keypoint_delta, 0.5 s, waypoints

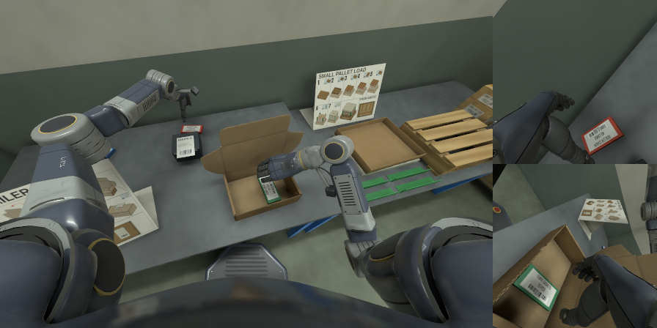R 98 523 286, -13 91 39, -95 0 -30, 66, tips 15 6 124, 22 87 125, 4 87 125, -13 88 122, -27 90 109. L -283 522 631, -7 100 0, 0 0 -100, 96, tips 15 12 123, 21 -104 125, 4 -106 125, -13 -107 121, -28 -105 102. Base. Head 0 57. Camera 647, 0 84 54, 100 0 0

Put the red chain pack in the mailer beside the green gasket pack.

R500500500495500499504500501t500500500i500500500m500501500r500500500l500500500 L502512499497499508498499493t500489502i500503501m500503500r500506500l500504503 B500500500
